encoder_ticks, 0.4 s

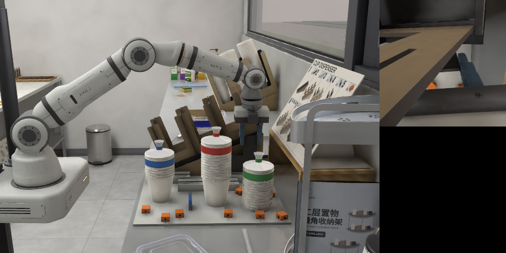R joints -12 51 58 5 71 -83, 741 157 145, -1 8 -100, 100 5 0, 45. Torso joints 556. Camera 602 -1214 573, -5 96 -26, 100 5 -1
1916,2626,2706,2101,2854,1108,45,556

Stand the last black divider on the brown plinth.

1918,2605,2684,2098,2891,1125,35,556
